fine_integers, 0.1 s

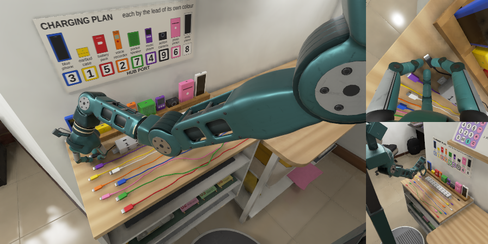R 560 301 18, 20 -4 -98, 28 -96 10, 20, tips 0 -18 152, 17 10 153, -15 9 152. Base. Camera 10 283 592, 61 -42 -67, -55 -83 1
56022,30077,1786,30238,4439,2945,1990,0,-1757,15239,1677,968,15259,-1543,891,15245,0,0,0

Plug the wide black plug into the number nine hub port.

54624,30427,1576,30331,2975,2880,1826,0,-1806,15236,1408,786,15194,-1523,906,15197,1,0,0
